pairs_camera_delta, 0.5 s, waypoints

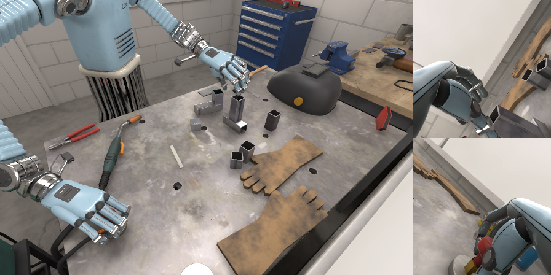R -214 206 495, 28 77 57, 90 0 -43, 47, tips 13 18 124, 22 80 116, 5 82 121, -11 90 122, -28 93 106. L 88 -175 722, 43 68 60, -53 -34 77, 70, tips 16 -46 128, 24 -132 128, 7 -132 127, -11 -134 122, -28 -136 106. Camera 534, 2 -73 -68

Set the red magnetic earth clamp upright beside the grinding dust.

R: position x=-18 y=-10 z=-3 rotation rx=-2.4 ry=+5.0 rz=-5.8 grip=-8 thumb thumb_x=-1 thumb_y=-2 thumb_z=+0 index index_x=-1 index_y=-7 index_z=-4 middle middle_x=+0 middle_y=-2 middle_z=-1 ring ring_x=+0 ring_y=+0 ring_z=+0 little little_x=+0 little_y=+0 little_z=+0 | L: position x=-1 y=-1 z=+0 rotation rx=+0.0 ry=+0.0 rz=-0.1 grip=-1 thumb thumb_x=+0 thumb_y=+0 thumb_z=+0 index index_x=+0 index_y=+0 index_z=+0 middle middle_x=+0 middle_y=+0 middle_z=+0 ring ring_x=+0 ring_y=-1 ring_z=+0 little little_x=+0 little_y=+0 little_z=+0
